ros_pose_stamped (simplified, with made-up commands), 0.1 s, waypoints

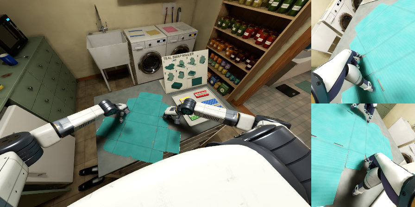R 408 -263 17, -10 -7 -99, 82 56 -12, 71, tips 15 -12 123, 15 105 124, 6 43 74, -10 40 67, -22 39 59. L 570 29 17, -10 7 -99, -81 57 12, 73, tips 15 12 123, 15 -106 123, 6 -44 75, -10 -40 66, -22 -39 60. Base. Head -23 53. Camera 117 -28 683, 56 -24 -80, -39 -92 0
right_pose: {position: {x: 0.4079, y: -0.2633, z: 0.0171}, orientation: {x: -0.465, y: -0.883, z: 0.055, w: 0.028}}
right_gripper: {position: 0.0714}
right_thumb: {thumb_x: 0.0151, thumb_y: -0.0122, thumb_z: 0.1230}
right_index: {index_x: 0.0149, index_y: 0.1050, index_z: 0.1239}
right_middle: {middle_x: 0.0060, middle_y: 0.0434, middle_z: 0.0740}
right_ring: {ring_x: -0.0102, ring_y: 0.0398, ring_z: 0.0665}
right_little: {little_x: -0.0217, little_y: 0.0388, little_z: 0.0594}
left_pose: {position: {x: 0.5701, y: 0.0295, z: 0.0171}, orientation: {x: 0.461, y: -0.885, z: -0.053, w: 0.029}}
left_gripper: {position: 0.0726}
left_thumb: {thumb_x: 0.0151, thumb_y: 0.0123, thumb_z: 0.1230}
left_index: {index_x: 0.0154, index_y: -0.1065, index_z: 0.1230}
left_middle: {middle_x: 0.0061, middle_y: -0.0441, middle_z: 0.0748}
left_ring: {ring_x: -0.0100, ring_y: -0.0397, ring_z: 0.0660}
left_little: {little_x: -0.0216, little_y: -0.0388, little_z: 0.0597}
base: {forward: 0.0000, left: 0.0000, turn_left: 0.000}
head: {pan: -0.398, tilt: 0.921}

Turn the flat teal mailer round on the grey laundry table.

right_pose: {position: {x: 0.4076, y: -0.2642, z: 0.0136}, orientation: {x: -0.466, y: -0.882, z: 0.062, w: 0.033}}
right_gripper: {position: 0.0708}
right_thumb: {thumb_x: 0.0149, thumb_y: -0.0120, thumb_z: 0.1231}
right_index: {index_x: 0.0153, index_y: 0.1057, index_z: 0.1240}
right_middle: {middle_x: 0.0059, middle_y: 0.0433, middle_z: 0.0745}
right_ring: {ring_x: -0.0104, ring_y: 0.0400, ring_z: 0.0670}
right_little: {little_x: -0.0215, little_y: 0.0388, little_z: 0.0592}
left_pose: {position: {x: 0.5683, y: 0.0292, z: 0.0131}, orientation: {x: 0.460, y: -0.885, z: -0.061, w: 0.030}}
left_gripper: {position: 0.0682}
left_thumb: {thumb_x: 0.0151, thumb_y: 0.0120, thumb_z: 0.1231}
left_index: {index_x: 0.0174, index_y: -0.0972, index_z: 0.1259}
left_middle: {middle_x: 0.0064, middle_y: -0.0437, middle_z: 0.0749}
left_ring: {ring_x: -0.0101, ring_y: -0.0399, ring_z: 0.0666}
left_little: {little_x: -0.0214, little_y: -0.0388, little_z: 0.0596}
base: {forward: -0.0001, left: 0.0008, turn_left: -0.001}
head: {pan: -0.400, tilt: 0.920}
